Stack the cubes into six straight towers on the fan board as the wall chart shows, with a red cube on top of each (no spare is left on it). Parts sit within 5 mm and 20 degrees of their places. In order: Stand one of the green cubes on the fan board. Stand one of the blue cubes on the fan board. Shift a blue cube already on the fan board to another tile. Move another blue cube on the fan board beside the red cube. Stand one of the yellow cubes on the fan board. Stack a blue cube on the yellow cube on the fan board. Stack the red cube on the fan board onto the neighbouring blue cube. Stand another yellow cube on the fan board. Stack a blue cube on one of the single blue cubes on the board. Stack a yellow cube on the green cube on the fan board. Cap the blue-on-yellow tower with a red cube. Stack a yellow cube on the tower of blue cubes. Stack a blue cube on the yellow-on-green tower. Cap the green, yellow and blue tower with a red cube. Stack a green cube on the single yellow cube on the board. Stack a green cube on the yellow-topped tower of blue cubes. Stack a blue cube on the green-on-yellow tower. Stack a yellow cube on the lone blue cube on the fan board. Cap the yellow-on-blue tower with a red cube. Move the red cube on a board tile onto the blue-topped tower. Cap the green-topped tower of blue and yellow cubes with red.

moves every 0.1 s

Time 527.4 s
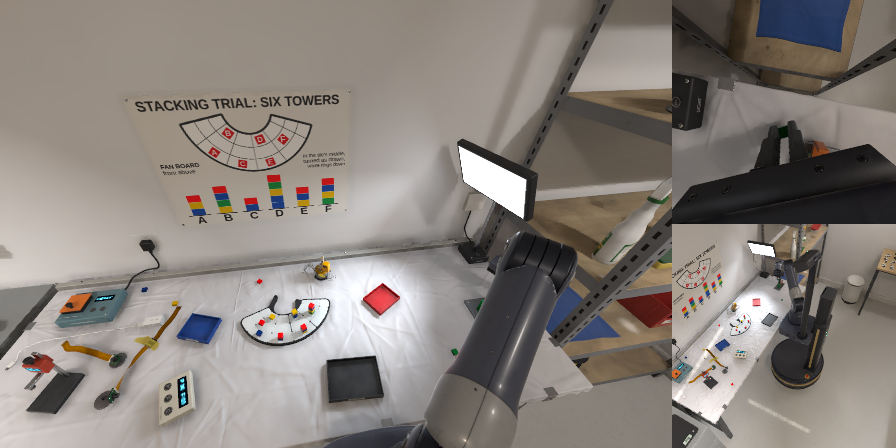C538 R645682390523596518560501420014e587581323 E492538

R464486518
R455496523
R450505525499500500500
R450508523
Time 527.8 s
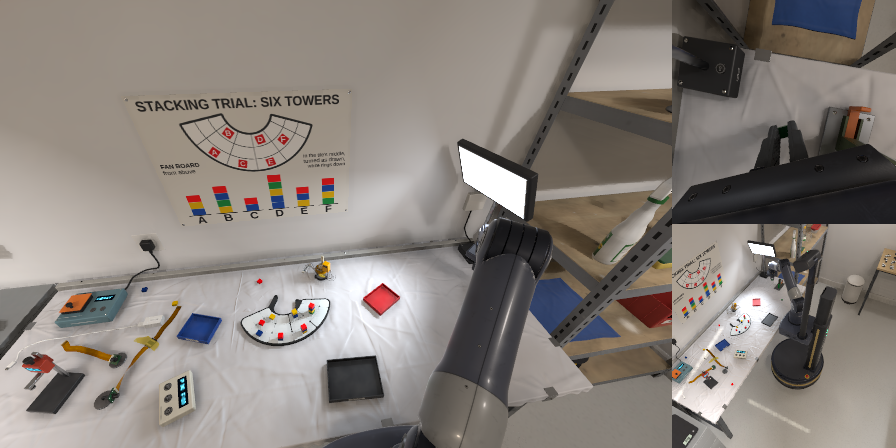C538 R627680399524596517560500420014e577578328 E492538

R449507513500499500500
R446503503501497500500
R446496495501496500500
R446493489500496501500
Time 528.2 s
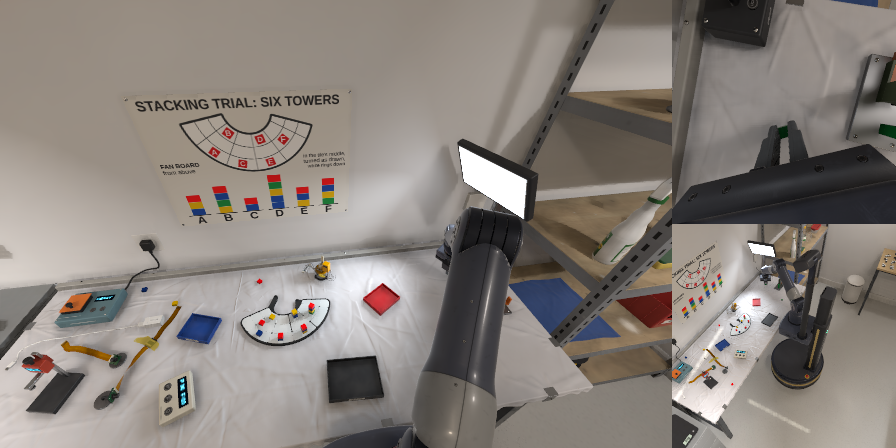C538 R605681402524595519562500422014e566572330 E492538

R446492486500495501500
R446493485500495500500
R445493485499495500500
R446494486499496501500
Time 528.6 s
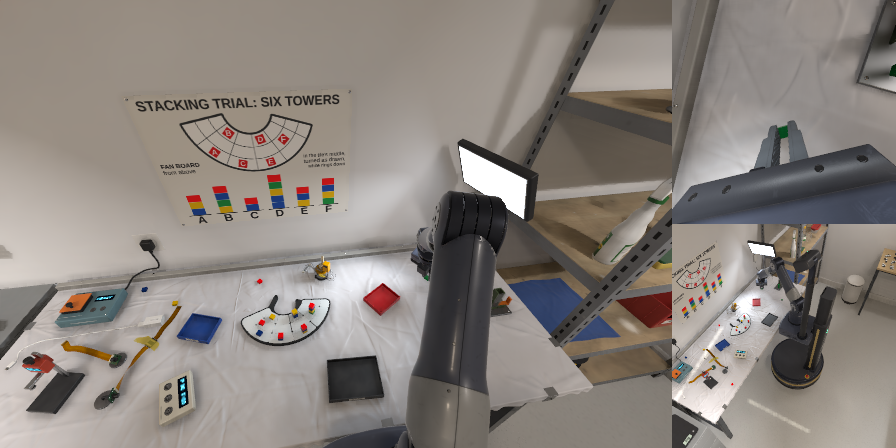C538 R581678396522595520568500427014e553562327 E492538

R446494486500496501500
R446494485500495500500
R446494485500495500500
R447495486500496501500
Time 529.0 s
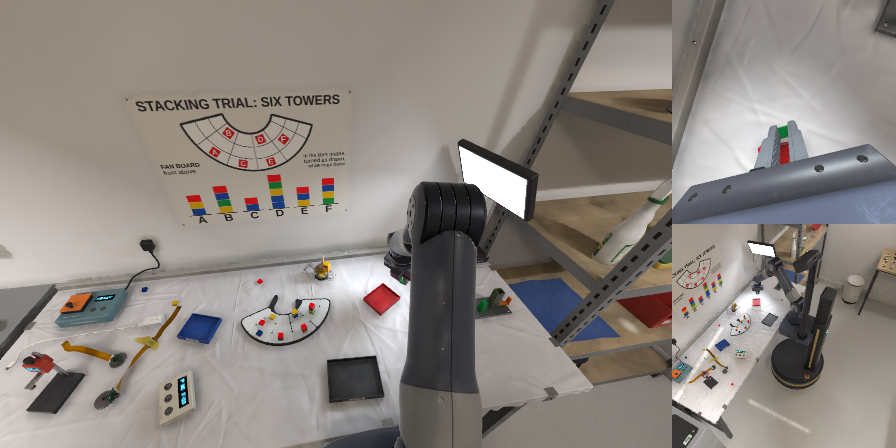C538 R558676390521595522573499431014e541556323 E492538

R445495486500496501500
R446496486500495500500
R445496485499495500500
R446496485499495501500
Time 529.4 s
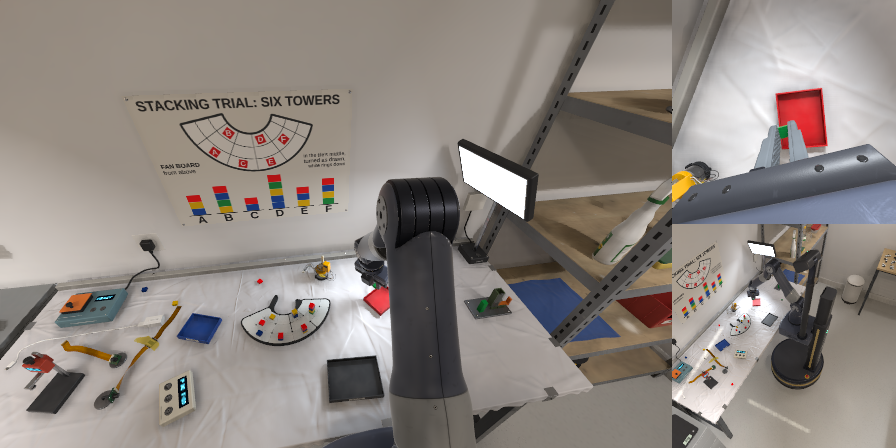C538 R534674384520595523577499437014e529552319 E492538

R446496486500496501500
R446496486500496501500
R447496486500495501500
R446496485500495501500
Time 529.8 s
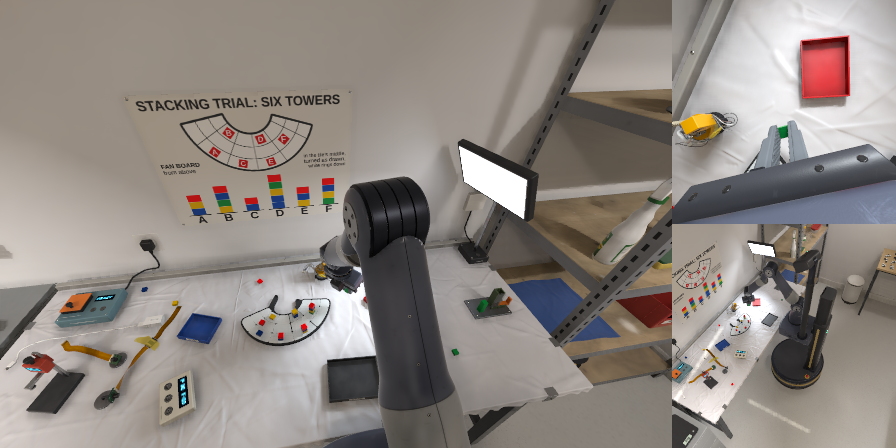C538 R510673379517596524581500442014e517551315 E492538

R446496485500495500500
R446496486500495500500
R447498486499496501500
R446499486499496501500
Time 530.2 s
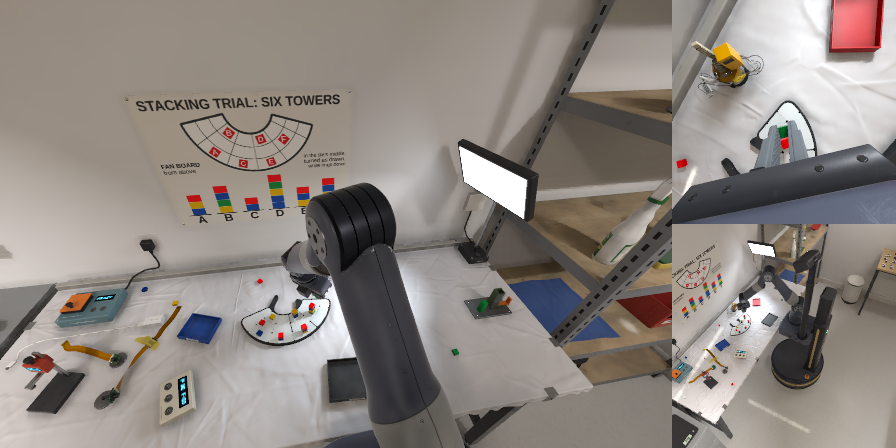C538 R486671373516596525585500448014e506552311 E492538

R447501485500495500500
R448503485500495500500
R450504486500496501500
R455503488500496501500
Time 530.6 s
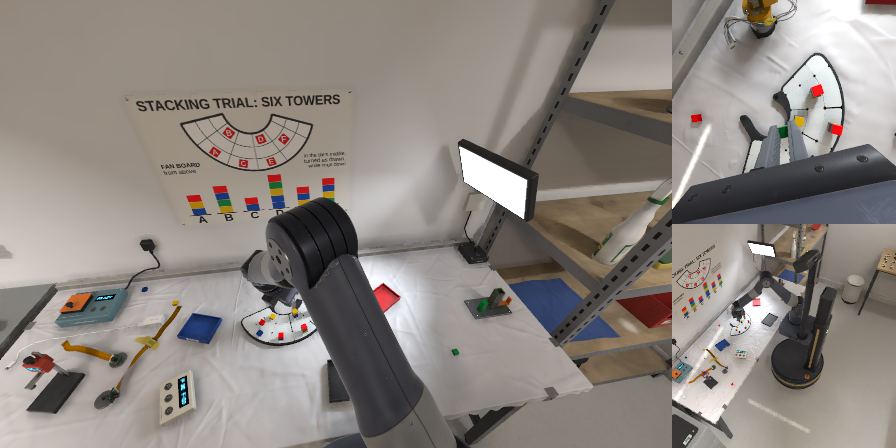C538 R463673367514596526589499454014e494556307 E492538

R467502491500497501500
R479501494500498501500
R492500497
R498499499
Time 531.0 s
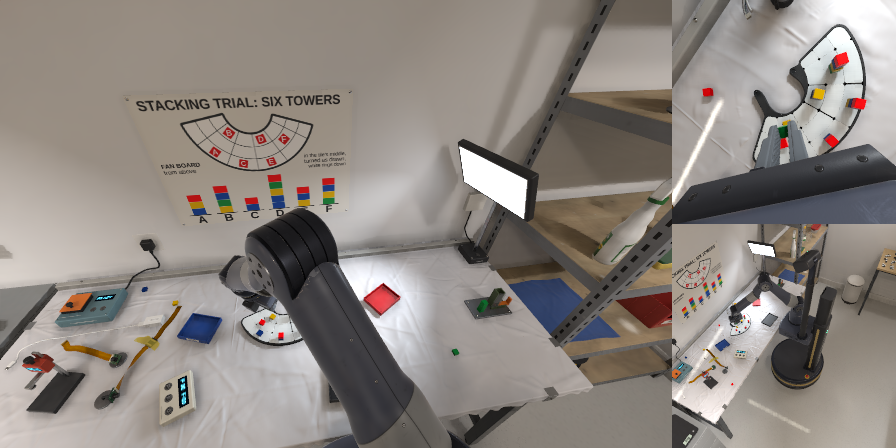C538 R453673364513596526590500456014e489559306 E492538

R501499500500500500500
hold
R501501499
R501506499
R501512499
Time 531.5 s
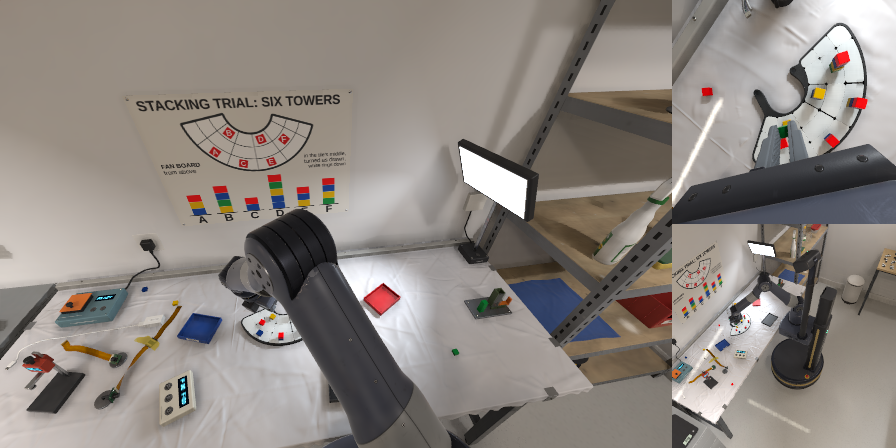C538 R453675364513596526590500456014e488559307 E492538

R502516499
R502517499500499500500
R501513499
R501509499
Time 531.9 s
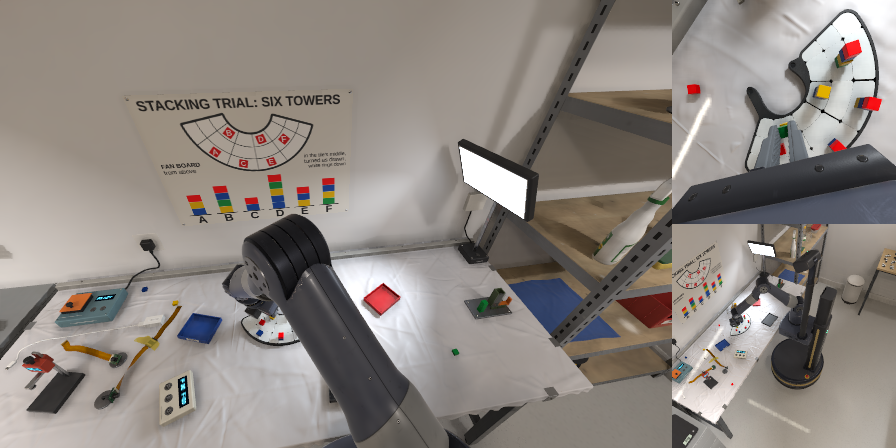C538 R453682364513596526590499457014e486563309 E492538

R501504499
R501502500
R501501500
R501500500500500500514
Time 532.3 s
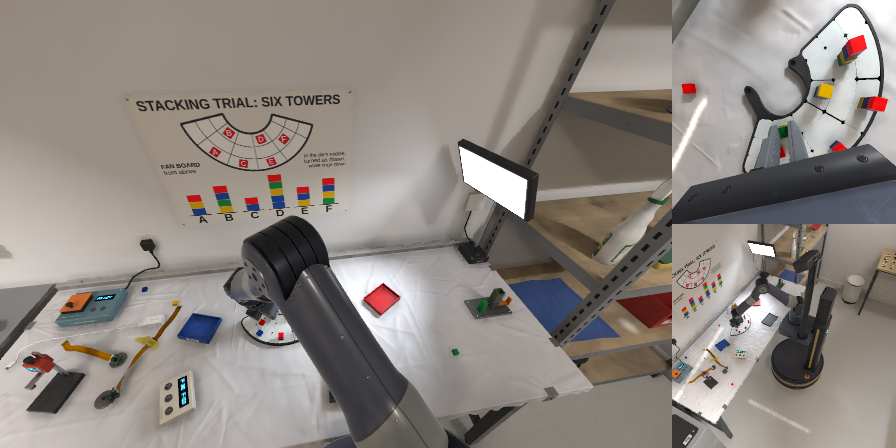C538 R453683364513596526590500457014e485564309 E492538

R501500499
hold
hold
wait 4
R502499500
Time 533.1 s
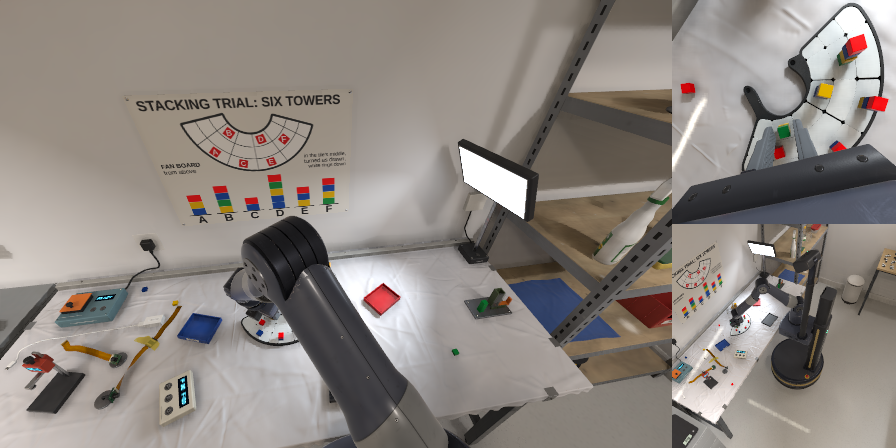C538 R453684364513596526590500457028e485564309 E492538

hold
R502499499
hold
hold
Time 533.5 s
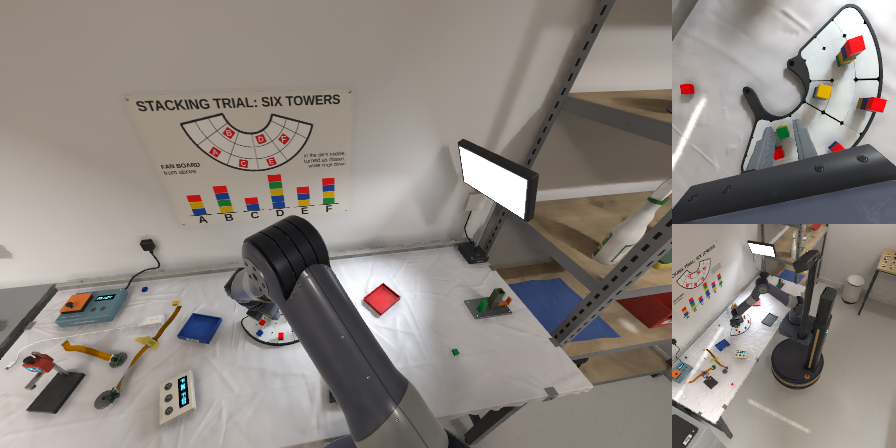C538 R453684364513596526590500457028e485564309 E492538

R501492500
R503485499
R513479497500499501500
R526476495499496501500
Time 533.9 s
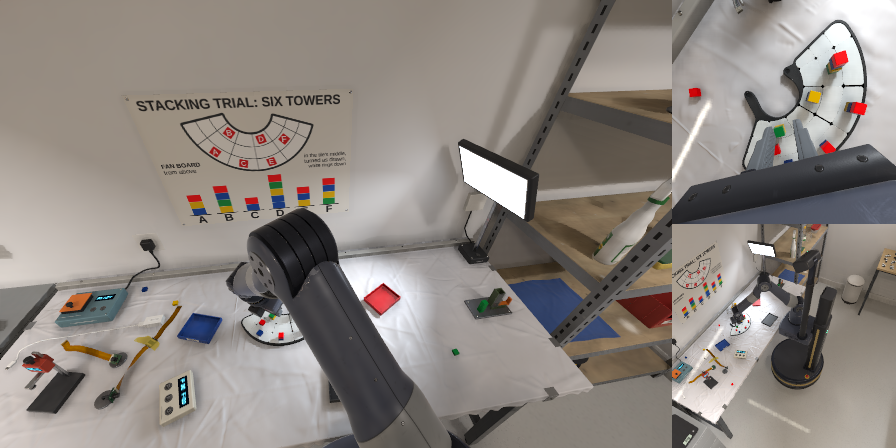C538 R457677363512596526591500459028e489560307 E492538

R539483492498494501500
R549491490497493501500
R553496489497493501500
R553497489497493501500
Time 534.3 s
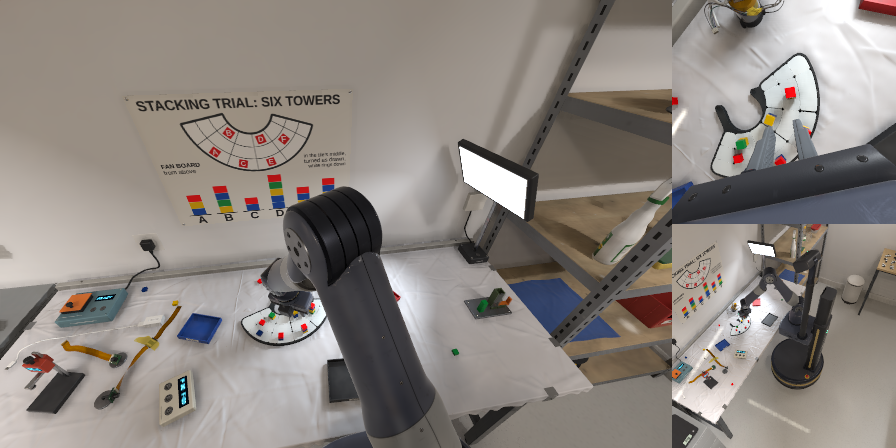C538 R478673359507597523595500469028e501550305 E492538

R553497489497492501500
R553498489497492500500
R555499489497493500500
R553499489496493500500
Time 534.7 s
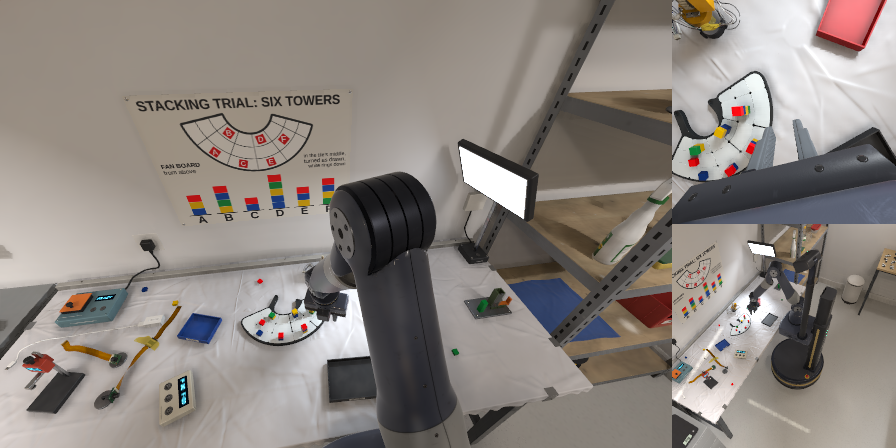C538 R501673354504598519598500480028e515543303 E492538

R554499489496492500500
R553500489497492500500
R555500489497492500500
R555501489497493499500
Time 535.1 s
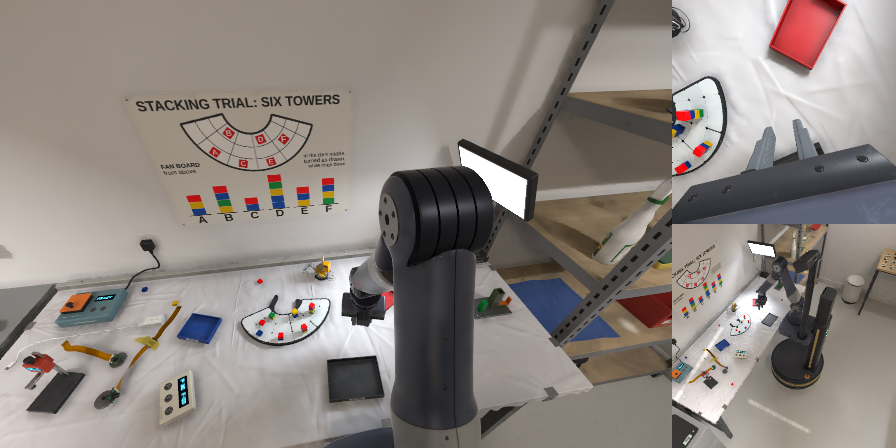C538 R524673349501599514600501492028e528540302 E492538

R555502489497493499500
R554502489496492499500
R554502489496492499500
R554503488497492499500
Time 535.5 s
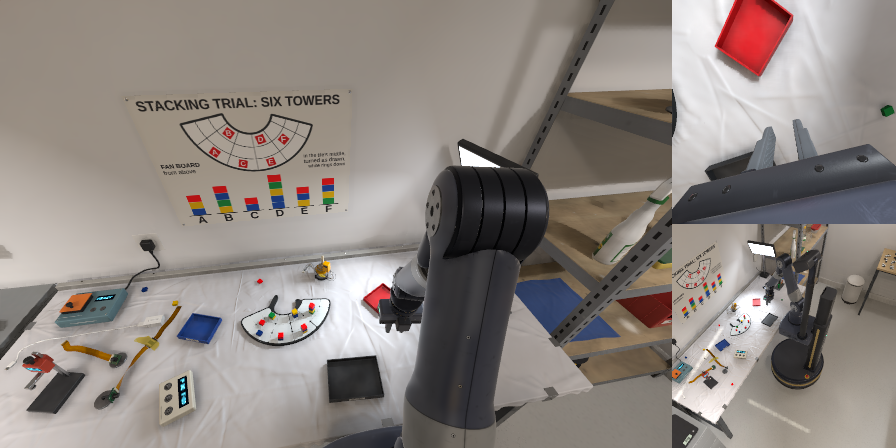C538 R547674344499600509600500503028e541540302 E492538

R554504488497492499500
R554505489496492499500
R554505489496492499500
R553505489497492498500
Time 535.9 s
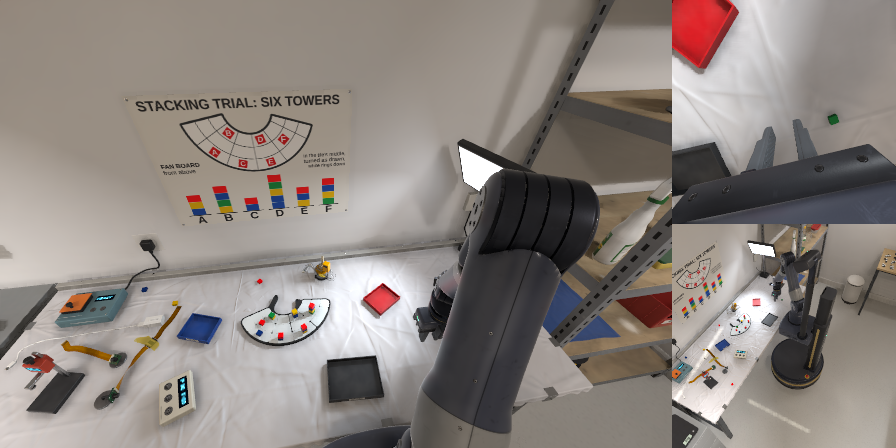C538 R570676339499600504599501515028e554542302 E492538

R551506490497493498500
R546506490497494498500
R534504493497495499500
R521502496498497499500
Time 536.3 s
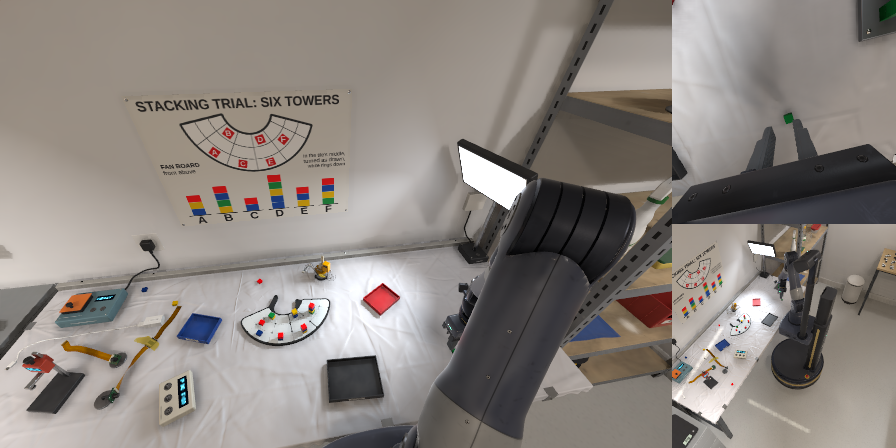C538 R587678335499600501597501523028e564545302 E492538

R510501499
R503500500500499499500
hold
hold
hold
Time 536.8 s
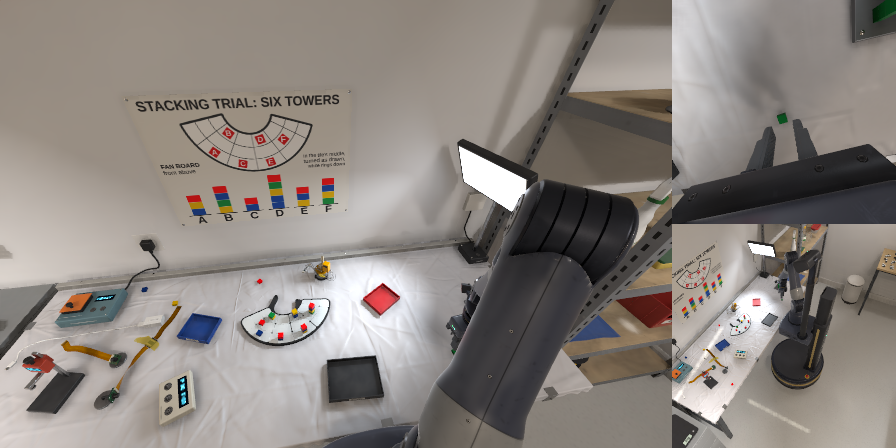C538 R589678335500600500597500524028e566546302 E492538

hold
hold
R499500500
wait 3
R499506499
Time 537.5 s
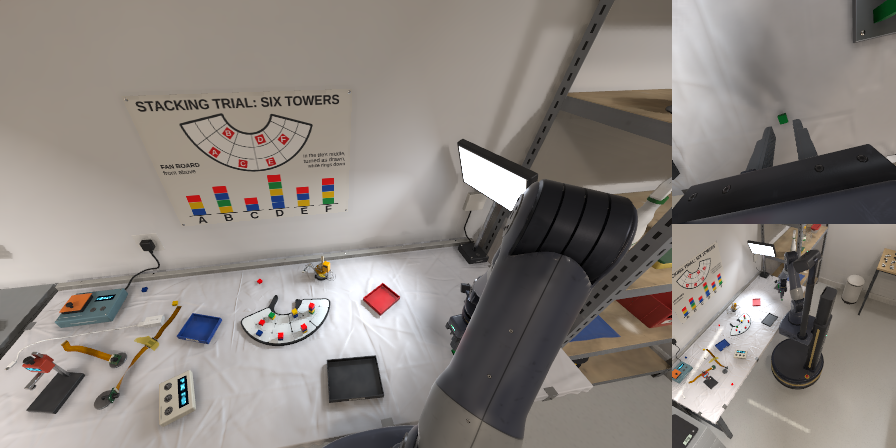C538 R588678335500600500597500524028e566546302 E492538

R499513499
R499517499500499500500
R499517500
R499514499
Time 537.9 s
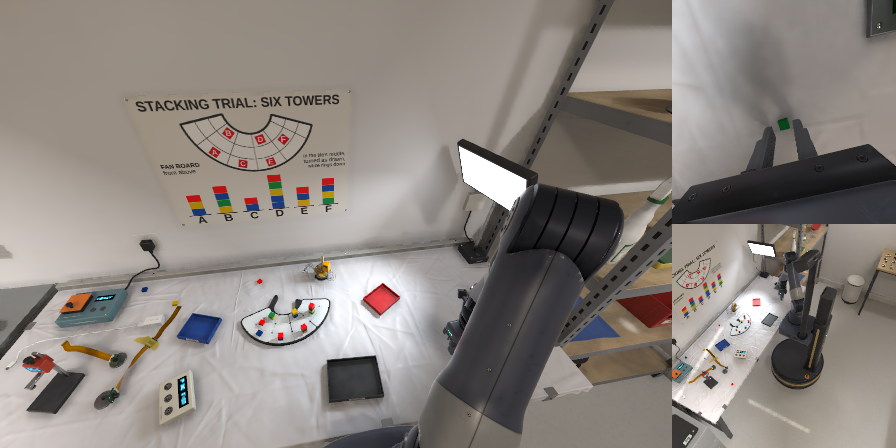C538 R588685335500600500597500525028e568550307 E492538

R500510500
R500506500
R500503500
hold
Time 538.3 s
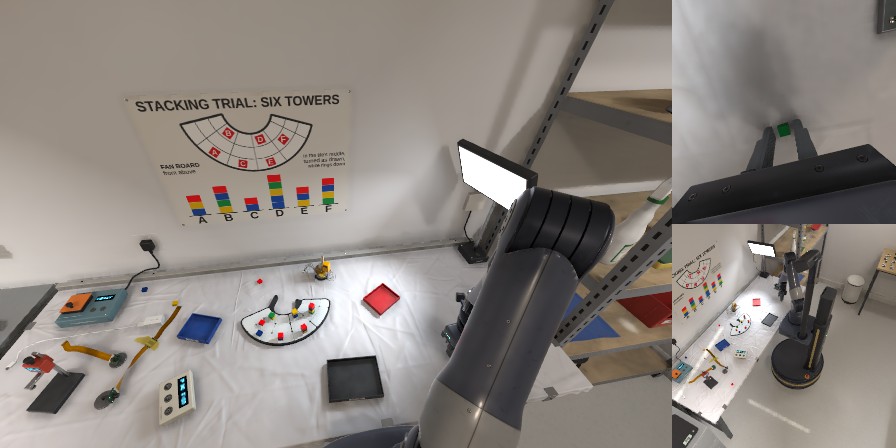C538 R588688335500600500597500525028e570552309 E492538

hold
R500499499500500500472
hold
hold
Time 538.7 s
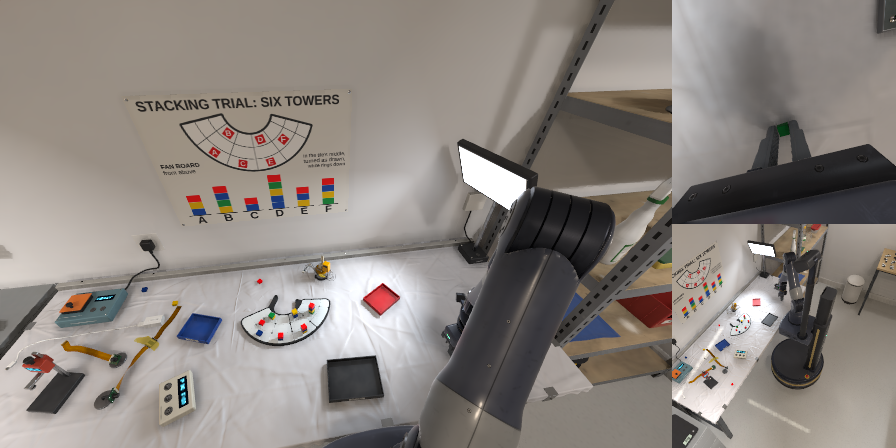C538 R588688335500600500597500525015e570552309 E492538

hold
hold
hold
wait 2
R499494500
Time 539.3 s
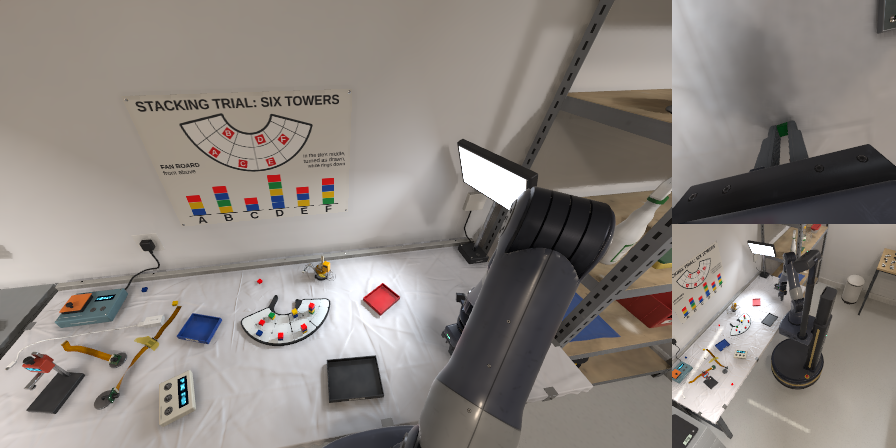C538 R588688335500600500597500525014e570552308 E492538

R497487501
R485482503500499500500
R472480506500497500500
R460483510500497500500
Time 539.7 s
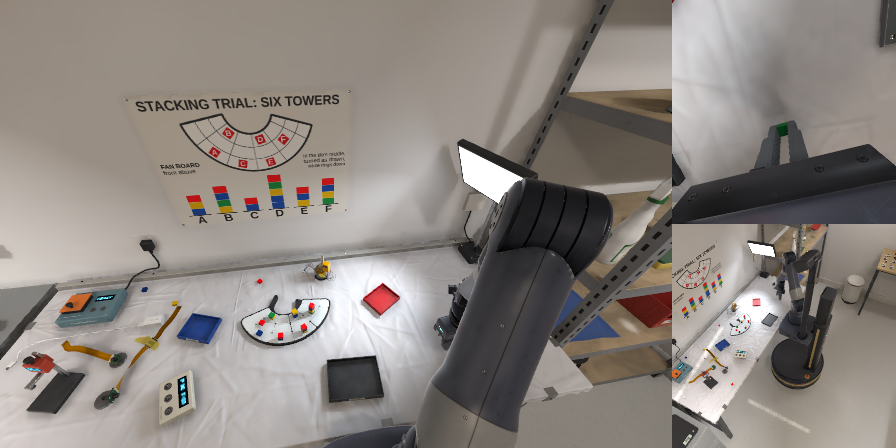C538 R580681337501600500596499527014e563547305 E492538

R453487512500496501500
R450489513500496501500
R450490512500496501500
R449491512500496501500
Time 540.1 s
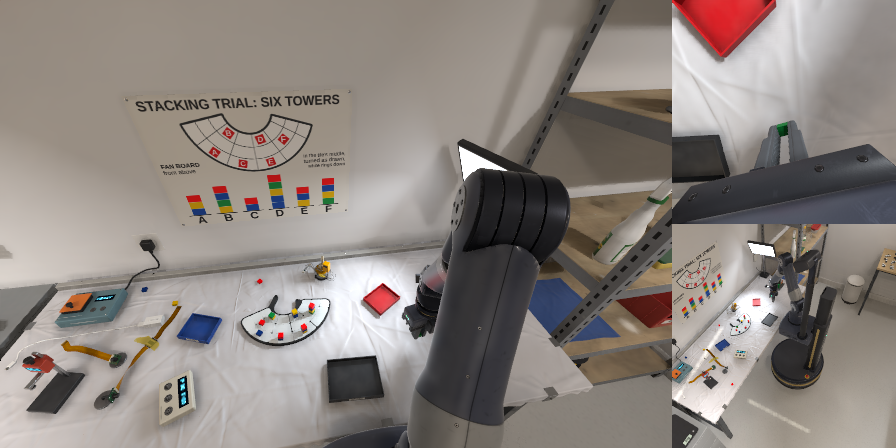C538 R558676343501600500594499533014e550543305 E492538

R449492512500496501500
R451492513500496501500
R449492513500495501500
R449493512500495501500
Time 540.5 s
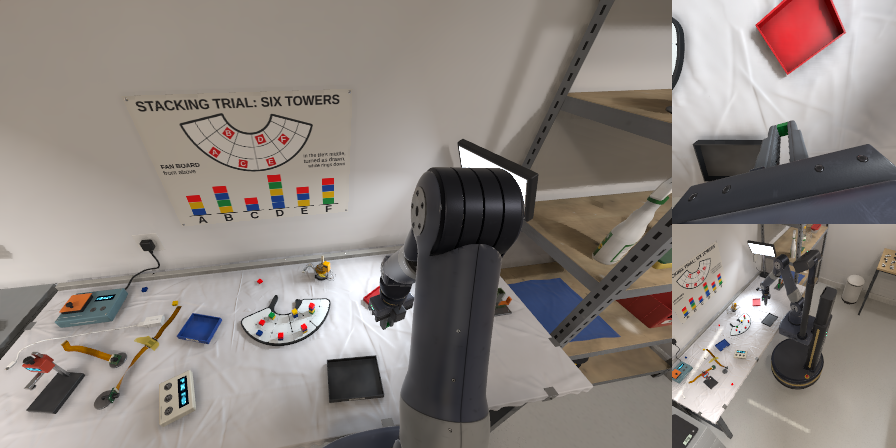C538 R536673348501600500592500539014e538542305 E492538

R451494512500496501500
R450495512500496501500
R449495513500496501500
R449496513500496501500
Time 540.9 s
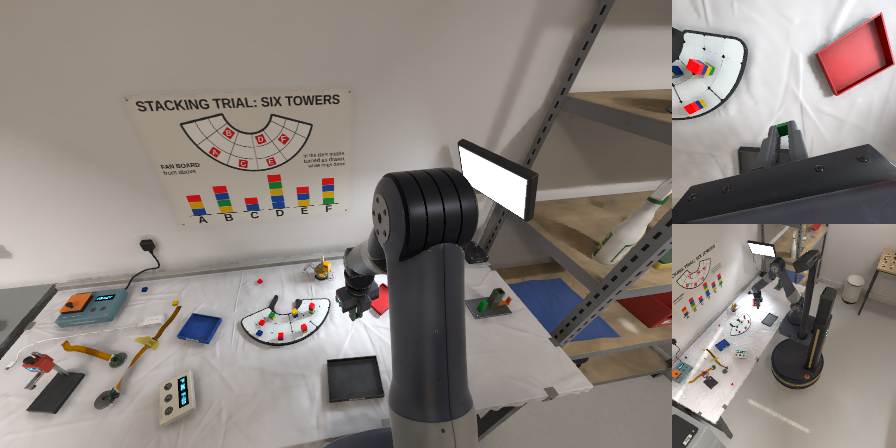C538 R515670354500600500589500545014e527543306 E492538

R450496512500496501500
R451497512500496501500
R450497512500496500500
R451498512500496500500
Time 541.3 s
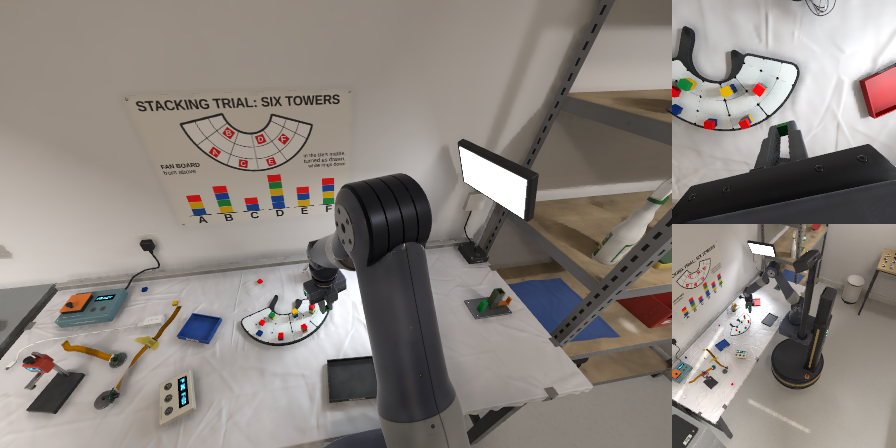C538 R493669359501600500587499550014e516546308 E492538

R450498512500496501500
R453499512500496501500
R460500510501496501500
R471500507
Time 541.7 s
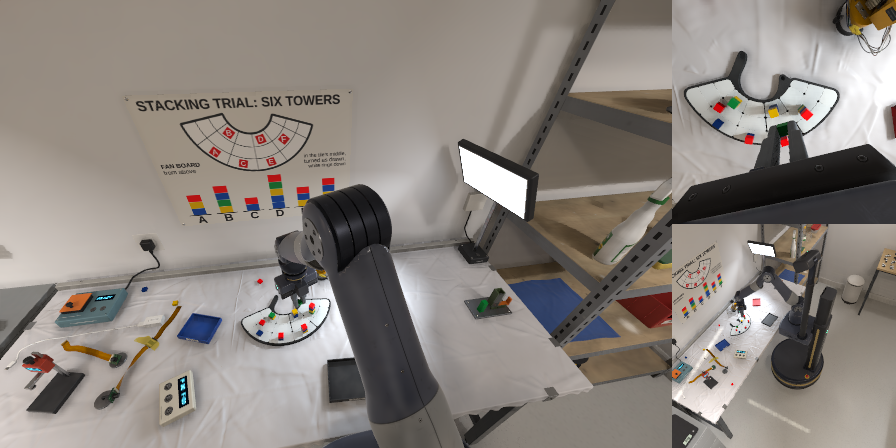C538 R474669364501600500583500555014e506552311 E492538

R483499504500499501500
R492499501
R498500500500499500500
R501499500
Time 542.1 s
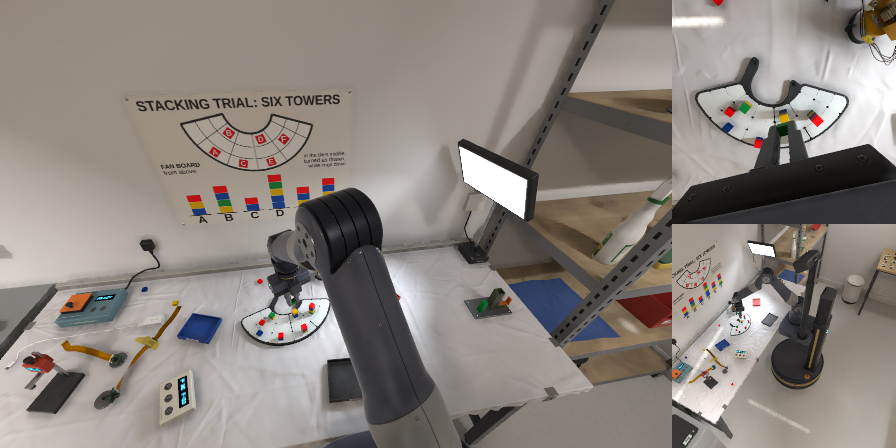C538 R470669365500600500583500556014e503554312 E492538

hold
hold
hold
R502499499
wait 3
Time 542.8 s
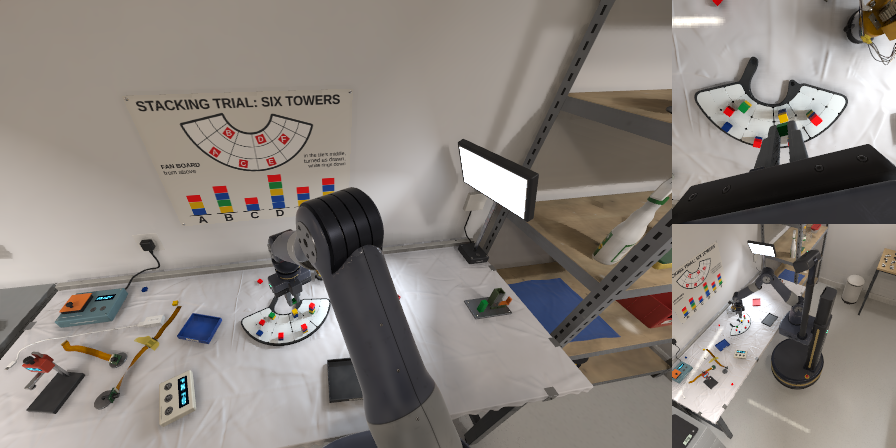C538 R471669365500600500583500556014e504554312 E492538

R501505498
R501512498
R501517498
R501518497
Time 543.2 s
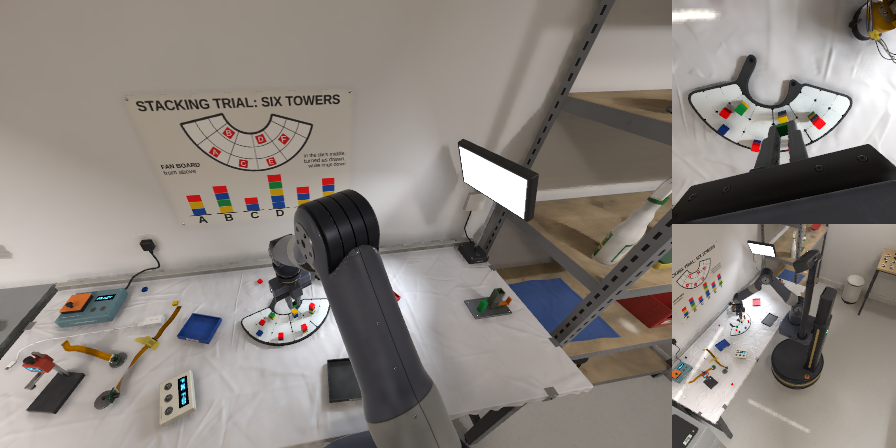C538 R471674365500600500583500556014e502556314 E492538

R501515498
R501509499
R501505499
R501502499
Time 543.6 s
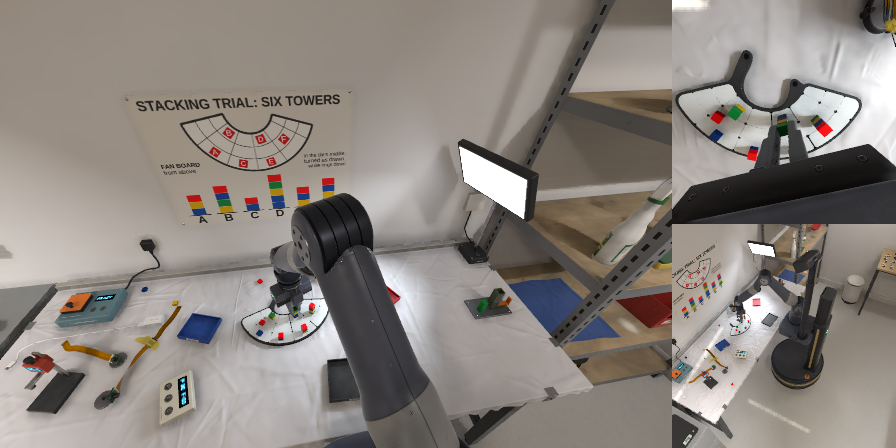C538 R471679364500600500583500556014e501558316 E492538

hold
R501500500500500500514
hold
hold
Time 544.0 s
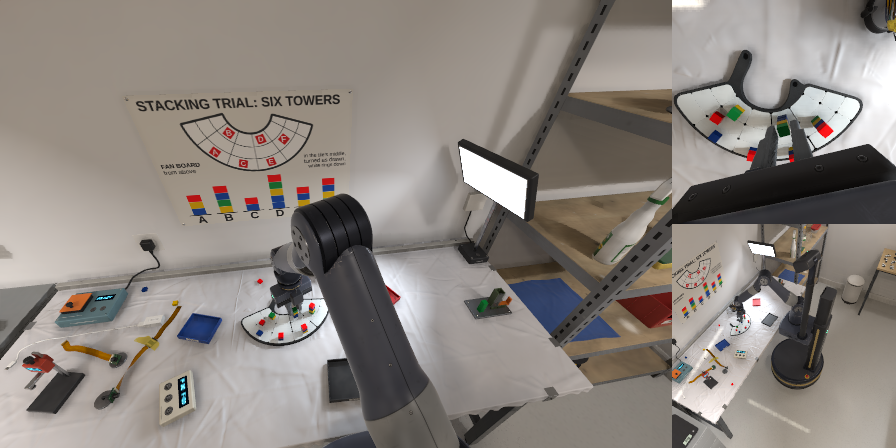C538 R471679364500600500583500556025e501559316 E492538

hold
hold
hold
R501495499
R501491499
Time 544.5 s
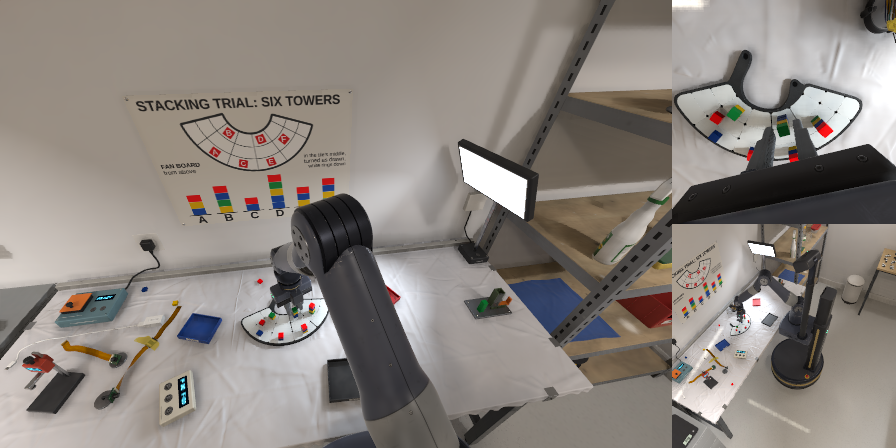C538 R471679364500600500583500556028e501558316 E492538

R501485500
R501481500
R502483501
R502489501
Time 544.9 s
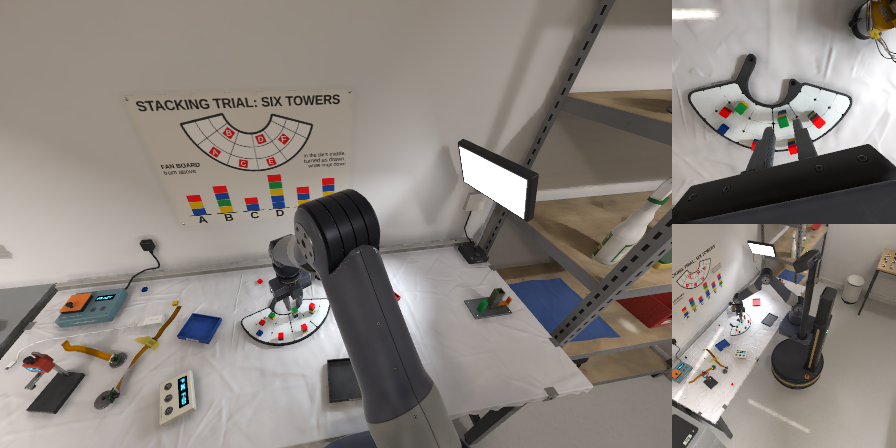C538 R471672365500600500583500556028e503555313 E492538

R502495501
R501498500
hold
hold
hold
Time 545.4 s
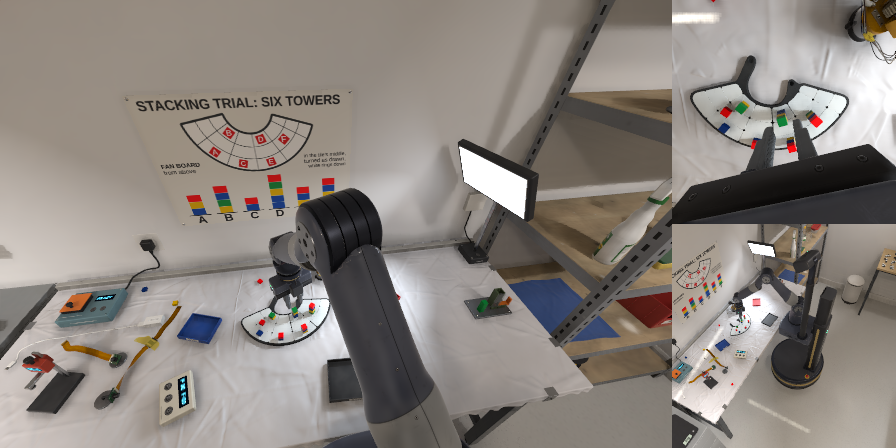C538 R471671365500600500583500556028e503555313 E492538

B500505500
B500513500
B500522500
B500530501
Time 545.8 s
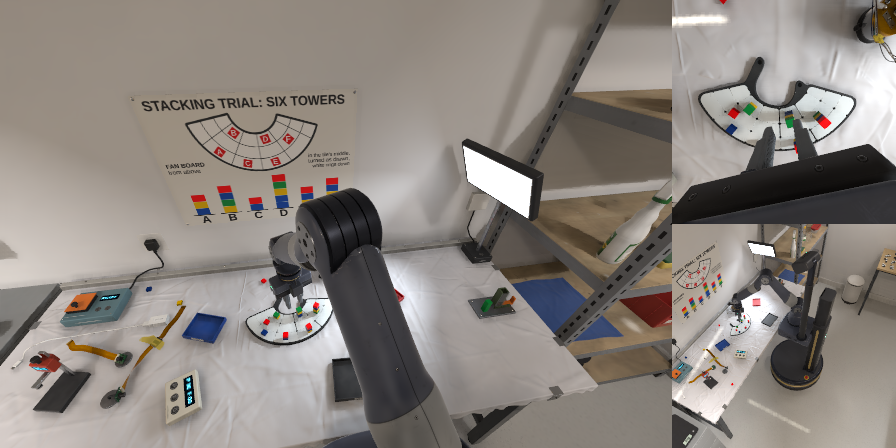C538 R471671365500600500583500556028e503555313 E492538

B500539501
B501546501
B501553500
B500558500
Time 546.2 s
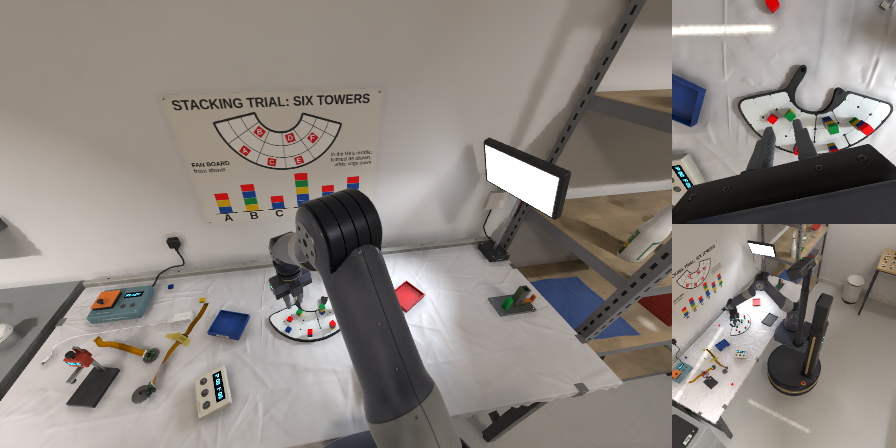C538 R471671365500600500583500556028e503555313 E492538

B500562501
B500565501
B500568501
B500569501
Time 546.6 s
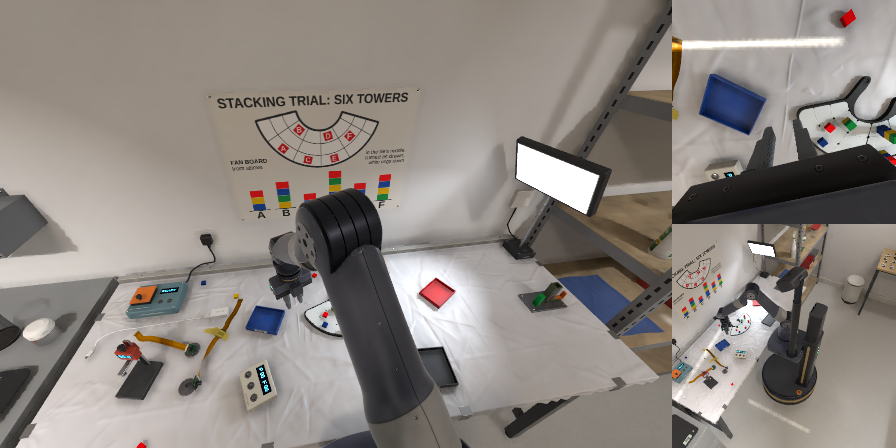C538 R471671365500600500583500556028e503555313 E492538

B501570501
B501567501
B500564501
B500561501
